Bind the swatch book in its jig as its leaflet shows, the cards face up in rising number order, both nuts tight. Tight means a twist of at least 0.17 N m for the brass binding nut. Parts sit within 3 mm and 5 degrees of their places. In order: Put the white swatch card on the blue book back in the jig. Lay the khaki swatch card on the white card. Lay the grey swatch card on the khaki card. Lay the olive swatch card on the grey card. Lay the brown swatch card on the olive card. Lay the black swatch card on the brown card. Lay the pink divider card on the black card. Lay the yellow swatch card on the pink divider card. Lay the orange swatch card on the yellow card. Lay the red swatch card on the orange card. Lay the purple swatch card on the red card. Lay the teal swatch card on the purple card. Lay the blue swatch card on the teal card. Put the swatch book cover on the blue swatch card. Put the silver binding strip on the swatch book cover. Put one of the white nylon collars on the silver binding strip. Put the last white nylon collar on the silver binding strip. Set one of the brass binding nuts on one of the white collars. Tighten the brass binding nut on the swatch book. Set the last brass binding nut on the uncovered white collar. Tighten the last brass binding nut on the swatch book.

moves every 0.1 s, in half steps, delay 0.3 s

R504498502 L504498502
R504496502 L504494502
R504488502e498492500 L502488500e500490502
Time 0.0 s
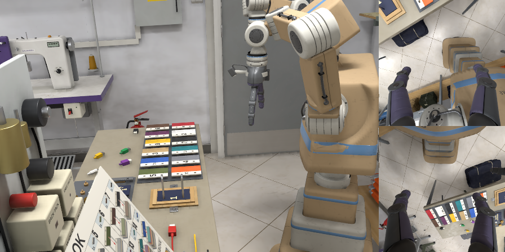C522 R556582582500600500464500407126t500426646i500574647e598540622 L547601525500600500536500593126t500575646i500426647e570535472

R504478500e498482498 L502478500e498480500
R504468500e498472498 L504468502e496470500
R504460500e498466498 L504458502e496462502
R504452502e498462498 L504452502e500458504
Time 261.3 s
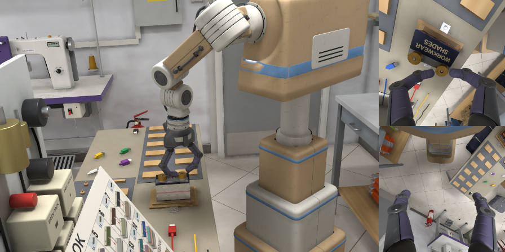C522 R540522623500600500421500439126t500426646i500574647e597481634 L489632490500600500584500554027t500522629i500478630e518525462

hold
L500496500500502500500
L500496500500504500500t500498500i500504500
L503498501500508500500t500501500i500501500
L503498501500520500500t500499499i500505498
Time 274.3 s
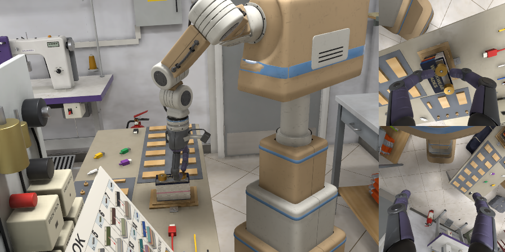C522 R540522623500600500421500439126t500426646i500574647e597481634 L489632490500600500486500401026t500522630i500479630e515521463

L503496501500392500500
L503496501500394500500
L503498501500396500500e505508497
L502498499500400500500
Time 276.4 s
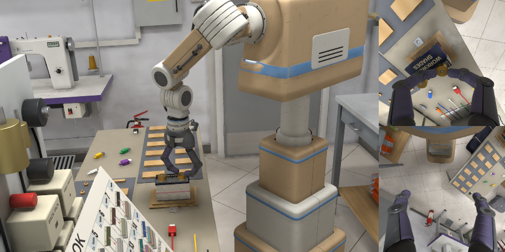C522 R540522623500600500421500439126t500426646i500574647e597481634 L488632490499600500580501440018t500518630i500483630e517524462

L502498499500606500500e494496501
L502498499500606500500
L503498501500604500500
L503498501500606500500e492496502
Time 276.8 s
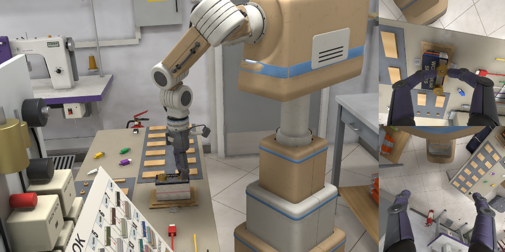C522 R540522623500600500421500439126t500426646i500574647e597481634 L488632490500600500514500401018t500518630i500483630e515522463

L503498501500606500500
L503498501501606502500
L503498501501604502500e495496503
L503498501500606500500
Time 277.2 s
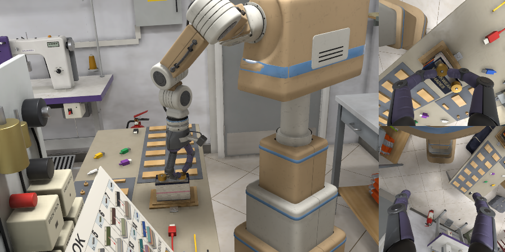C522 R540522623500600500421500439126t500426646i500574647e597481634 L488632490501600500439501420018t500518630i500483630e514521464

L503498501500608500500e492498502
L503498501500606500500
L503498501500604500500
L503498501500604500500e494498501
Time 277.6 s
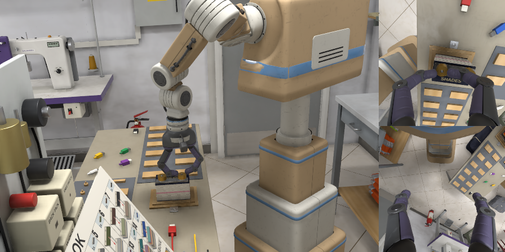C522 R540522623500600500421500439126t500426646i500574647e597481634 L489632490501600500401501486018t500518630i500483630e512520464

L503498501501606502500
L503498501501606502500
L503498501500606500500e494496501
L503498501500606500500
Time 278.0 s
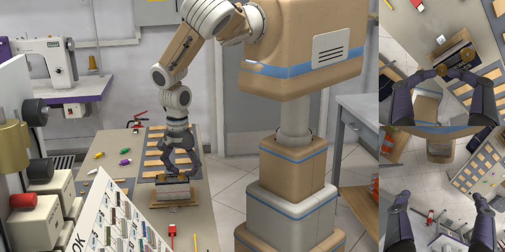C522 R540522623500600500421500439126t500426646i500574647e597481634 L489632490501600500420501561018t500518630i500483630e511519465

L503498501500606500500
L503498501501600502500e497496502
L503498501501562502500
L502498499500524500500
